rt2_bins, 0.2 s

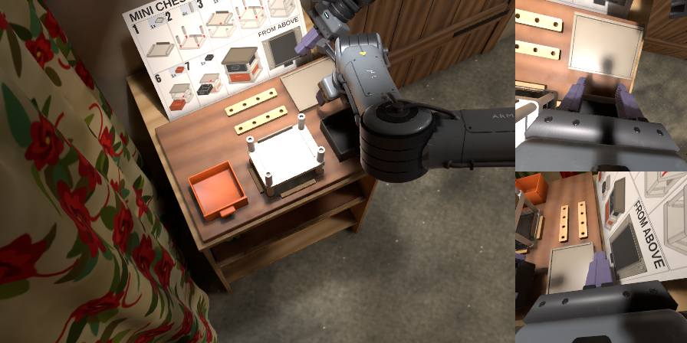R 533 -198 843, 66 40 -64, 51 -86 0, 0. L 450 -61 852, 18 -29 -94, -86 -51 0, 56. Base. Camera 495 607 1887, 10 -40 -91, -99 -10 -7

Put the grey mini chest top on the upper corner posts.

0 127 129 120 128 128 128 255 129 127 118 128 128 128 103 128 128 128
